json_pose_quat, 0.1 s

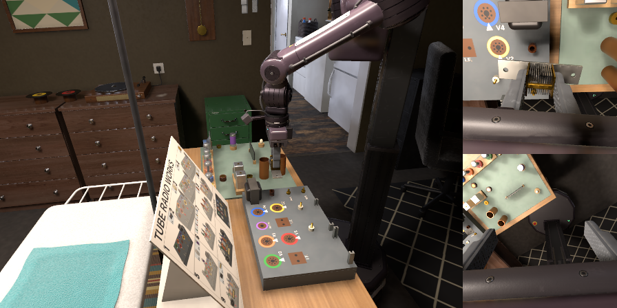R 435 88 574, 0 0 -100, 0 -100 0, 110. L 224 490 163, 0 -1 -100, 37 -93 1, 31. Base. Camera 41 1250 595, 35 -81 -46, -93 -38 -5
{"right": {"position": [0.435, 0.088, 0.574], "rotation": [0.001, 1.000, 0.000, -0.001], "gripper": 0.110}, "left": {"position": [0.224, 0.490, 0.163], "rotation": [0.003, 0.982, 0.191, -0.001], "gripper": 0.031}, "base": [0.000, 0.000, 0.000]}

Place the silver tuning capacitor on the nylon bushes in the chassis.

{"right": {"position": [0.436, 0.088, 0.574]}, "left": {"position": [0.174, 0.532, 0.162], "rotation": [0.000, 0.976, 0.217, 0.000], "gripper": 0.001}}
